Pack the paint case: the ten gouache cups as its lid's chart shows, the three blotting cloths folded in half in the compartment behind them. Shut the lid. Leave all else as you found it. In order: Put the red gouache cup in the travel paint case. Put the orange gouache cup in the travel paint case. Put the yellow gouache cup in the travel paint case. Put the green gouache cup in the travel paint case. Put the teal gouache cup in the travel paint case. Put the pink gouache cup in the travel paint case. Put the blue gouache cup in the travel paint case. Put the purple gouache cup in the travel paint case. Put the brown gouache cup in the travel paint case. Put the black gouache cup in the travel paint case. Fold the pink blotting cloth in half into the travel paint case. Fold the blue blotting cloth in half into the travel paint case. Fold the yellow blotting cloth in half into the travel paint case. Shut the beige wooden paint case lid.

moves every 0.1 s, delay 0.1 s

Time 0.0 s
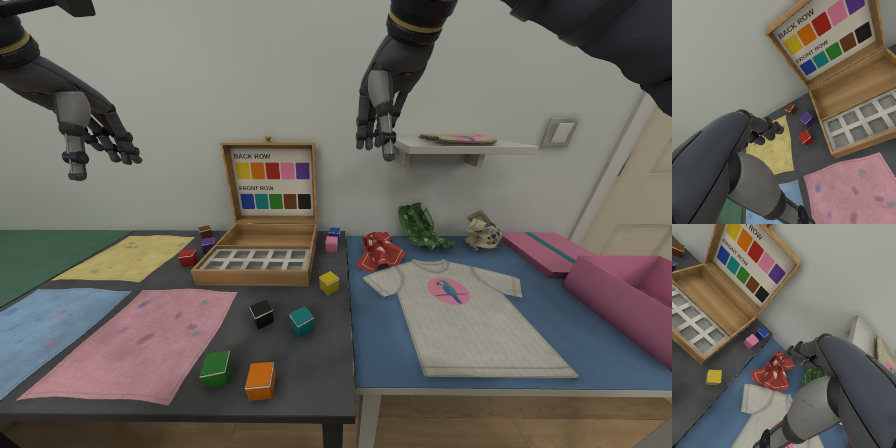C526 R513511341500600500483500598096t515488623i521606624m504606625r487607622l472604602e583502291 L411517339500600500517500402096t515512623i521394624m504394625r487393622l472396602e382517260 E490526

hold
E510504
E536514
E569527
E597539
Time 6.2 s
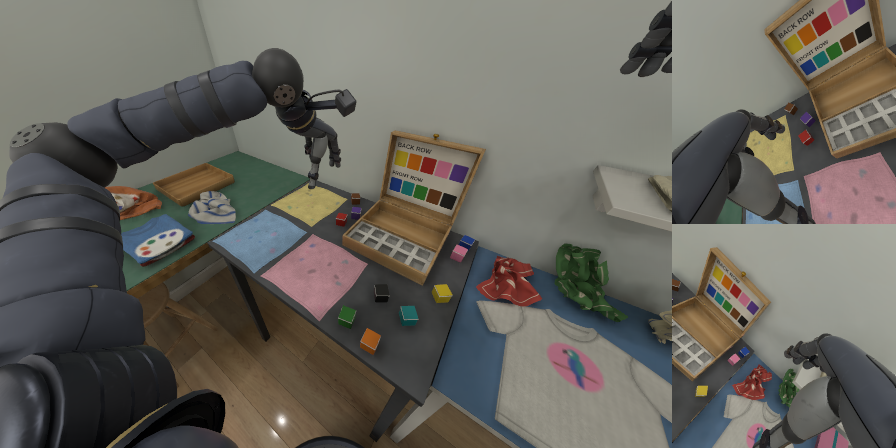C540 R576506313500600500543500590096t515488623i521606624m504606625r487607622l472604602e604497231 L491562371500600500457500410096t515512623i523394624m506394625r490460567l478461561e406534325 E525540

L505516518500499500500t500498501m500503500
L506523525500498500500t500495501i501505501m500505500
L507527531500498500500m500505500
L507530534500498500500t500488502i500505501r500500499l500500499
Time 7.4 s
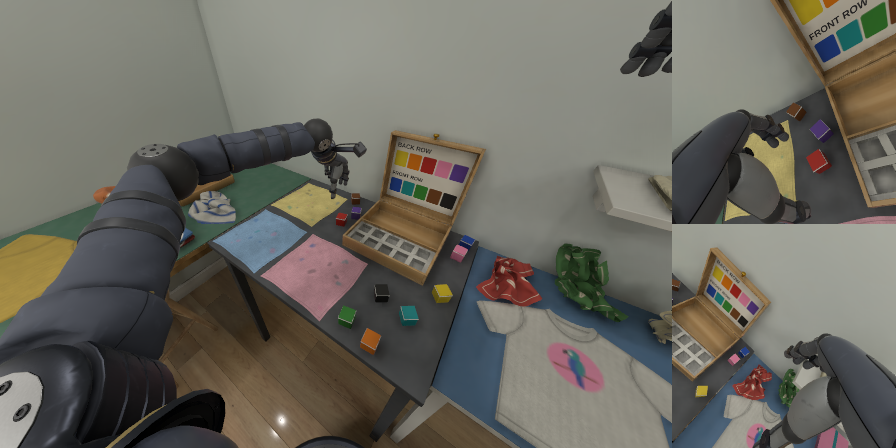C540 R576506313500600500543500590096t515488623i521606624m504606625r487607622l472604602e604497231 L501596410500600500463500407072t515497625i524411626m506409625r490460567l479461559e427545336 E525540

L507535528t500496500i500503500m500505500
L506537521501499500500t500496500i500503500m500505500l500500501
L503537512t500497500i500503500m500505500
L501531506t500496500i500503500
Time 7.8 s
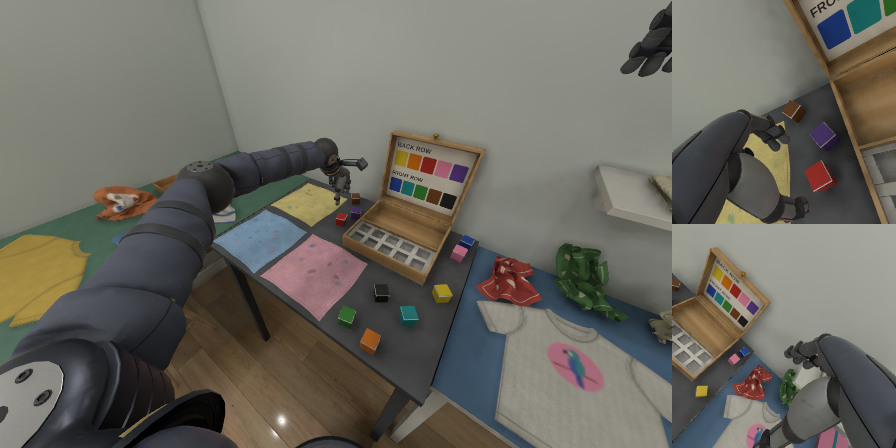C540 R576506313500600500543500590096t515488623i521606624m504606625r487607622l472604602e604497231 L503612420499600499465499406063t515492625i524413626m506415625r490460566l479461559e439554339 E525540

L500521503
L501512501t500499500i500499500e502503499
Lt500490499i500504499m500506499r500500498l500500498
L500500500t500499500i500501500m499500500r499500500l500500499
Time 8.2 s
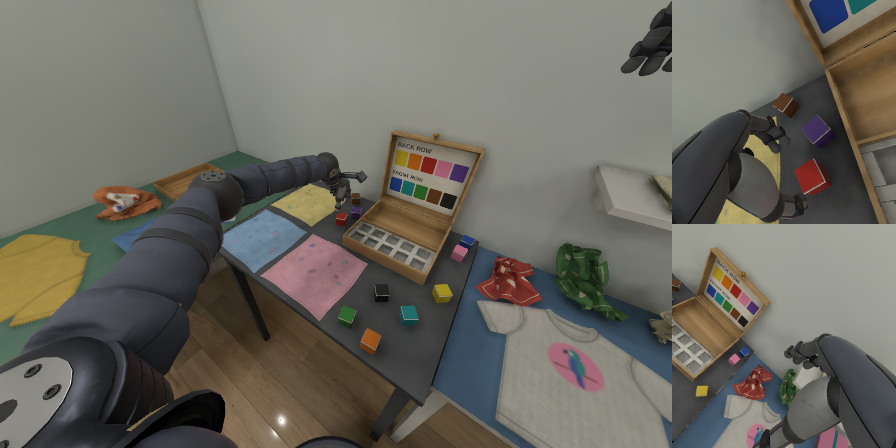C540 R576506313500600500543500590096t515488623i521606624m504606625r487607622l472604602e604496231 L504620422500600500465500406058t515489625i524415626m506418625r490460566l479461560e442559340 E525540

Li500502500m500499500r500500501
Ll500500501
L500501500
L500503499
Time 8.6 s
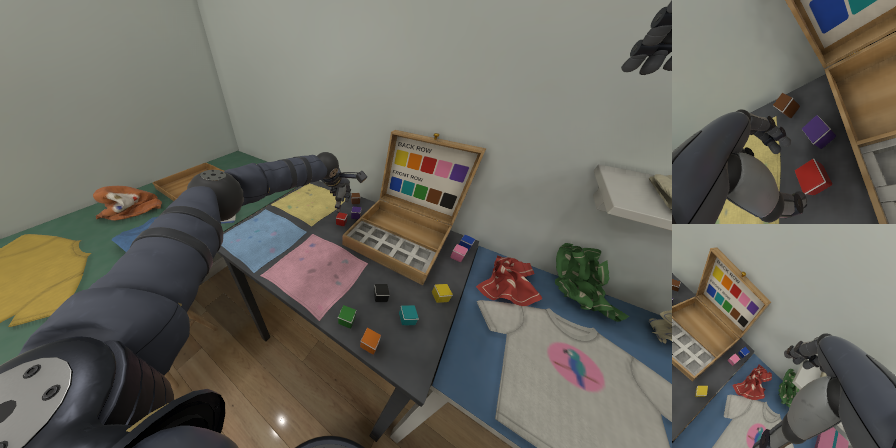C540 R576506313500600500543500590096t515488623i521606624m504606625r487607622l472604602e604497231 L504620422500600500465500406055t515488625i524417626m506418625r490460566l478461559e442558340 E525540

L501505499i500501500
L501509499500499500500
L501513498t500499500i500501500m500501500
L500515498
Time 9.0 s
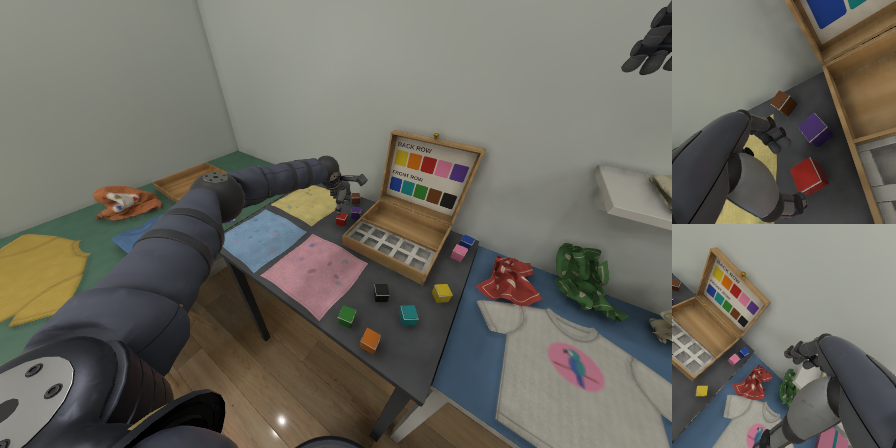C540 R576506313500600500543500590096t515488623i521606624m504606625r487607622l472604602e604497231 L504623421500600500466500406055t515488625i524418626m506418625r490460566l478461560e442559340 E525540

L501515499t500498500i500501500
L501514499t500499500
L500513500t500498500m500501500
L500512500t500500499
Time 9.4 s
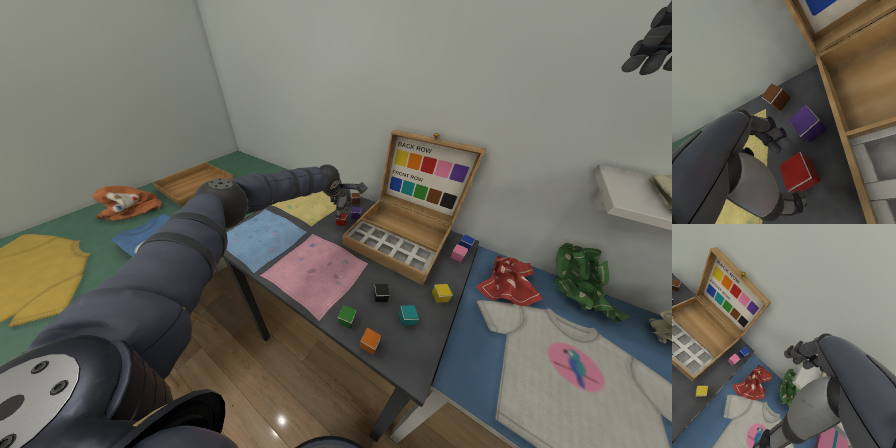C540 R576506313500600500543500590096t515488623i521606624m504606625r487607622l472604602e604497231 L504630421500600500466500406053t515487625i524419626m506419625r490460566l478461560e443563340 E525540

L500509500
L500505500t500501500
L500503500
hold
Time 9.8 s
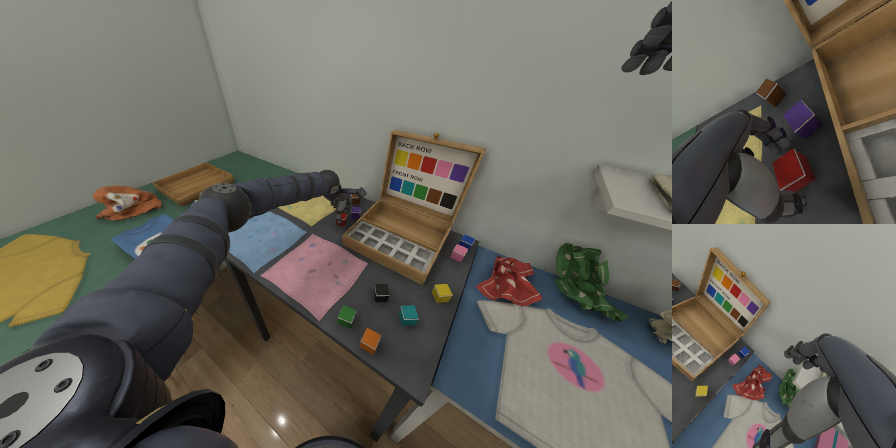C540 R576506313500600500543500590096t515488623i521606624m504606625r487607622l472604602e604497231 L504633421500600500466500406053t515487624i524419626m506420625r490460566l478461560e444565339 E525540

hold
Lt500497500i500502500m500502500
Lt500489500i500511500m500511500
Lt500488500i500512500m500512500
Lt500489500i500513500m500512500
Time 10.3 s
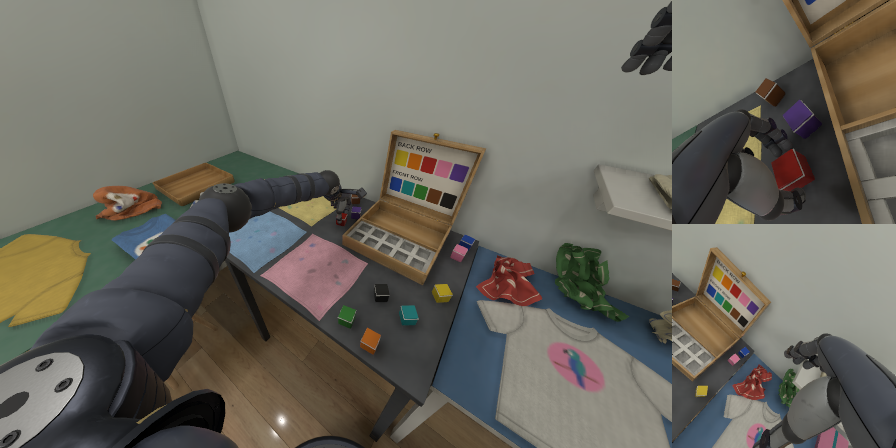C540 R576506313500600500543500590096t515488623i521606624m504606625r487607622l472604602e604497231 L504633421500600500466500406036t515479625i524428626m506428625r490460566l478461560e444565339 E525540

Lt500495500i500506500m500499500
Lt500497499i500502499m500501499r500500499
Lt501491497i499504498m500504498r500500497l501500498
Lt501486497i499507498m500507498
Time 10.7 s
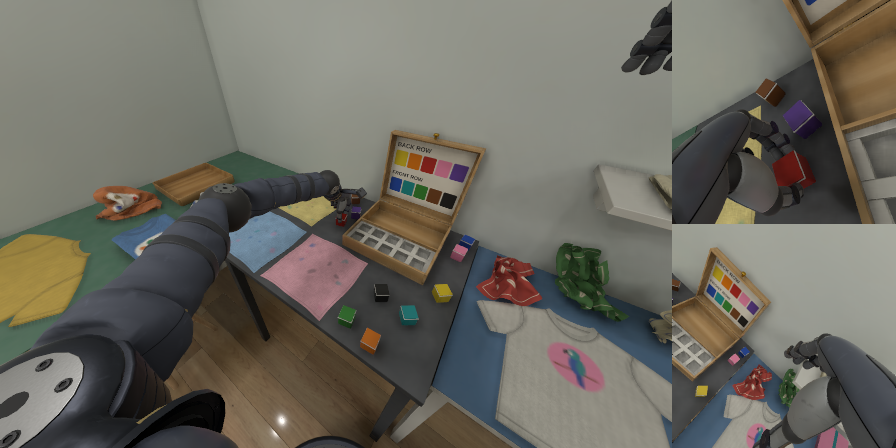C540 R576506313500600500543500590096t515488623i521606624m504606625r487607622l472604602e604497231 L504633421500600500466500406033t515478624i524430626m506430625r490460565l479461559e444565339 E525540

Lt501486497r500500497l501500497
Lt501486497i499508498m500507498r500500497
Lr500500497l501500498
Lr500500497l500500498
hold
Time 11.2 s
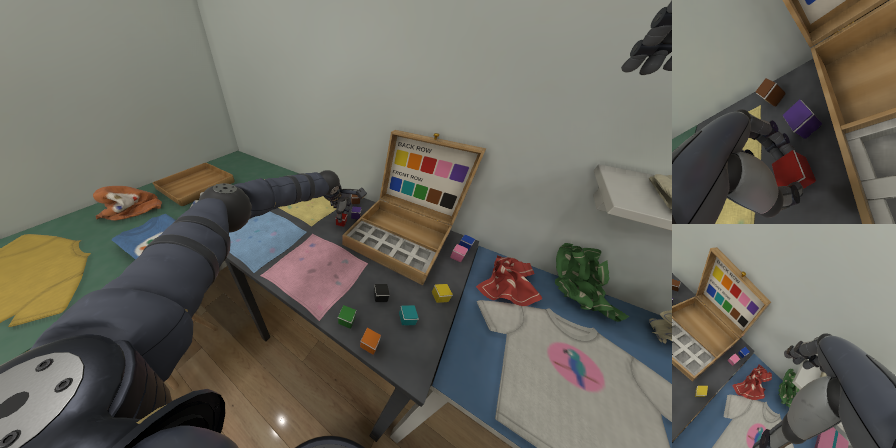C540 R576506313500600500543500590096t515488623i521606624m504606625r487607622l472604602e604497231 L504633421500600500466500406031t515477624i524431625m507431625r491460561l479461556e444565339 E525540

Lr500500497l500500498
L500497500
L500494499t502486497r499499498l500499498
L500488499
L499482500
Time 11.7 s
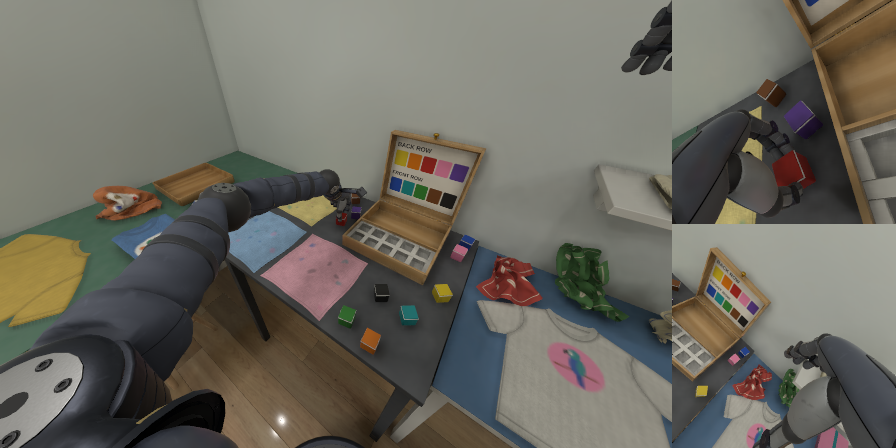C540 R576506313500600500543500590096t515488623i521606624m504606625r487607622l472604602e604497231 L504632421500600500466500406031t515477624i524431625m507431625r490460558l479460553e444565339 E525540

L500476500500501500500r500499499l500499499e495487500
L501472500e496484500
L501471500500502500500e495483499
L501471499r500498499l500499499
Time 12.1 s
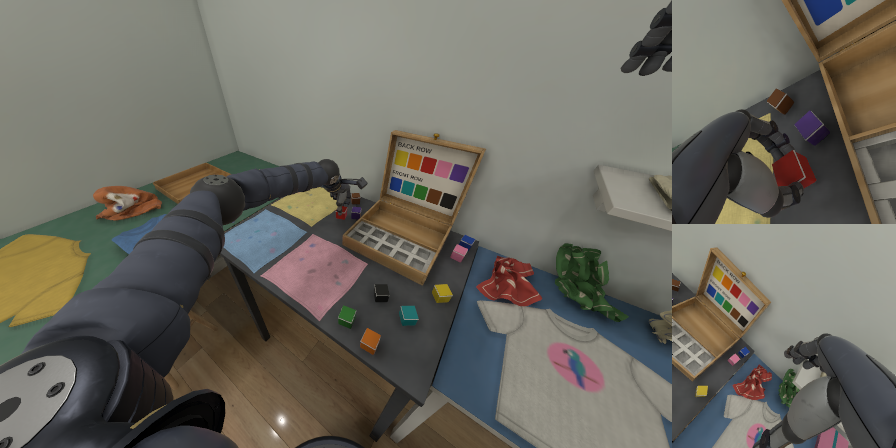C540 R576506313500600500543500590096t515488623i521606624m504606625r487607622l472604602e604497231 L504621421500600500465500406031t516477624i524431625m507431625r490459557l478459552e442558340 E525540

L506472495500502500500
L514474489500503500500
L524482481500505500500
L531491475500506500500
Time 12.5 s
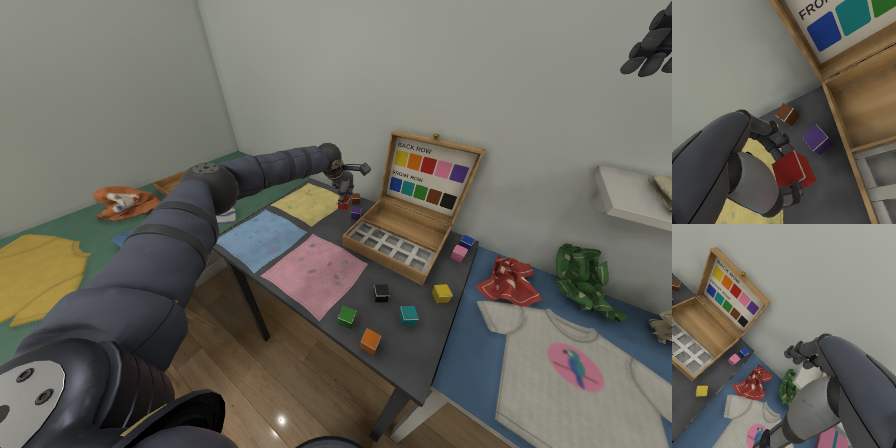C540 R576506313500600500543500590096t515488623i521606624m504606625r487607622l472604602e604497231 L507611419500600500462500408031t516477624i524431625m507431625r490457556l478458551e441554340 E525540

L535498472500506500500
L536499473500506500500e512497501
L536500473499506500500e514495500
L536500472499506500500e515497500
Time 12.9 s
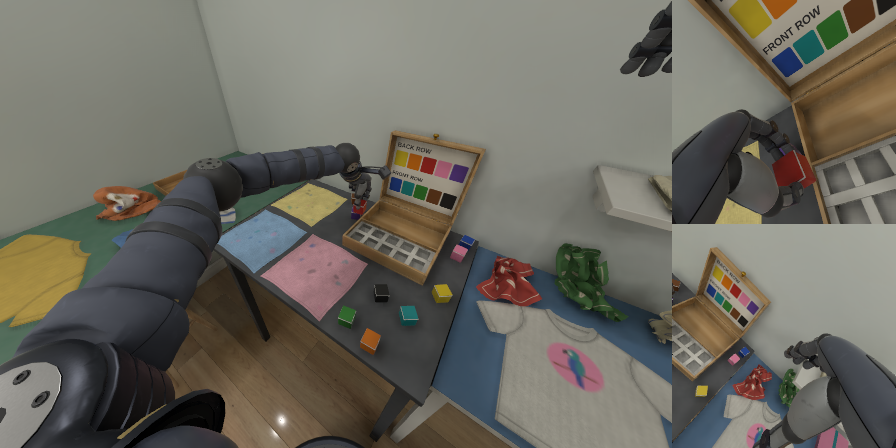C540 R576506313500600500543500590096t515488623i521606624m504606625r487607622l472604602e604497231 L521609407500600500454500411031t516477624i524431625m507431625r490457556l478458551e444552340 E525540

L535500472500506500500e516497500
L535500472500507500500
L534502473500506500500
L531506475500505499500
